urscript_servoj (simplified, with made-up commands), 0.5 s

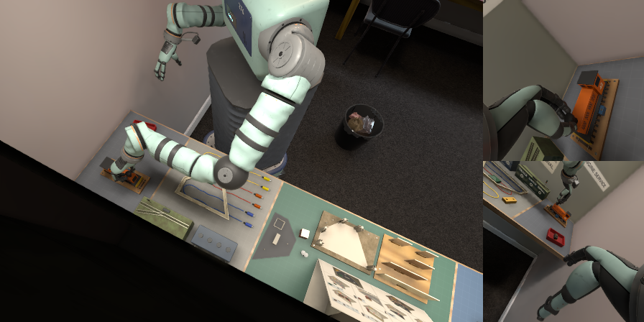R joints -18 15 -13 142 44 -94 20, 283 -182 123, 0 0 -100, 90 43 0, 81, tips 13 -10 103, 18 89 104, 3 90 105. L joints 46 35 -55 87 43 -84 96, 550 155 86, 0 0 -100, -98 -19 0, 17, tips 13 -23 105, 18 -53 105, 3 -51 105. Torso joints 272. Base. Camera 370 576 932, -21 -34 -92, -91 41 6
right: servoj([-0.3171, 0.2531, -0.2198, 2.4735, 0.7649, -1.6414, 0.3549])
right: rq_move(0)
right: set_thumb([0.013, -0.010, 0.103])
right: set_index([0.018, 0.089, 0.104])
right: set_middle([0.003, 0.090, 0.105])
left: servoj([0.8078, 0.6067, -0.9543, 1.5245, 0.7429, -1.4679, 1.6680])
left: rq_move(202)
left: set_thumb([0.013, -0.023, 0.105])
left: set_index([0.018, -0.053, 0.105])
left: set_middle([0.003, -0.051, 0.105])
set_torso([0.272])
set_base([0.000, 0.000, 0.0000])

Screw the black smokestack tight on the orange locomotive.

left: servoj([0.8202, 0.2072, -0.6468, 1.1721, 0.7363, -2.1969, 2.5242])
left: rq_move(178)
left: set_thumb([0.013, -0.021, 0.105])
left: set_index([0.018, -0.057, 0.105])
left: set_middle([0.003, -0.057, 0.105])
set_base([0.000, 0.000, 0.0002])
